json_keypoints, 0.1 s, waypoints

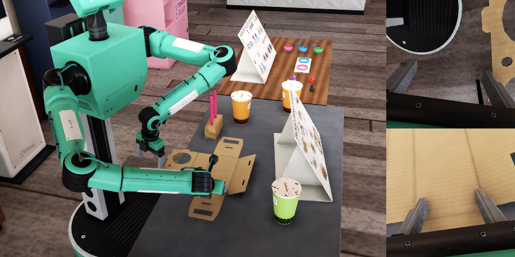R 617 -101 18, -19 70 -69, 97 26 0, 74. L 312 -86 18, -14 1 -99, 98 -11 -14, 102. Base. Camera 1228 -1093 1028, -48 69 -54, 84 54 -5
{"right": {"points": [639.4, -184.8, 101.0, 571.7, -113.3, 17.9, 662.5, -89.0, 17.9]}, "left": {"points": [328.8, -87.2, 137.2, 371.5, -92.4, 9.7, 251.7, -79.5, 27.2]}, "base": [0.0, 0.0, 0.000]}

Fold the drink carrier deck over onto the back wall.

{"right": {"points": [637.7, -183.0, 93.0, 569.9, -114.0, 7.8, 660.5, -88.8, 8.0]}, "left": {"points": [337.7, -85.0, 137.9, 379.8, -89.7, 10.2, 260.1, -75.8, 28.3]}, "base": [0.1, 0.1, 0.000]}
